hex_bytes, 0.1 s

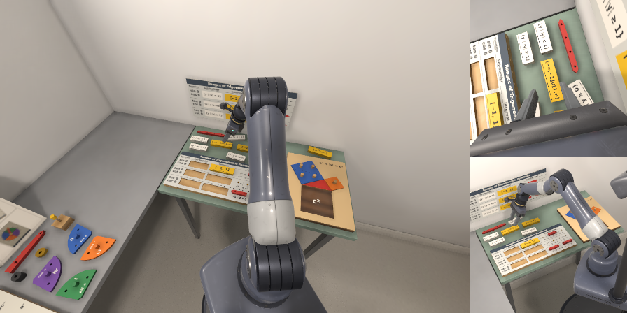R -46 640 679, -43 90 8, 21 1 98, 47. Base. Camera 719, 0 76 65, 100 0 0

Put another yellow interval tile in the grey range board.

7F280A874800800800934800800800
